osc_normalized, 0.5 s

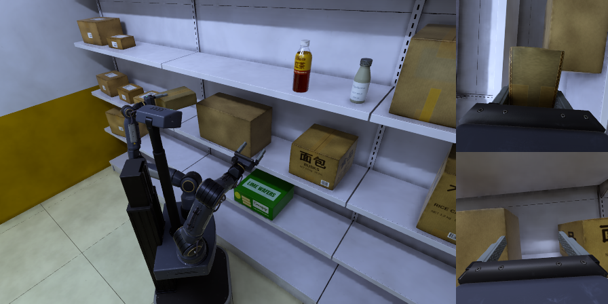R 419 157 1099, 66 65 37, 70 -71 0, 110. L -41 481 1260, 89 46 0, 0 0 -100, 71. Camera 230 -1009 1880, 4 83 -56, 100 -8 -5

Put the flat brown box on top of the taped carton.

[0.002, -0.001, -0.003, 0.000, 0.000, 0.000, -1.00, 0.682, -0.143, -0.025, -0.003, -0.006, 0.163, -0.11]
